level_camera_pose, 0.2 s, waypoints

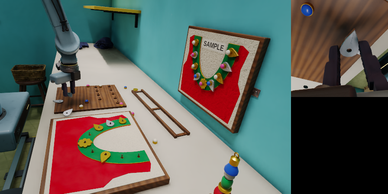R -283 323 721, 0 100 1, -50 0 -87, 26. Base. Camera 385, 3 41 91, 100 -8 0
R429581430500600501450500413026 B500500500

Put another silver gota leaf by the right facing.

R436581418500600501436501424016
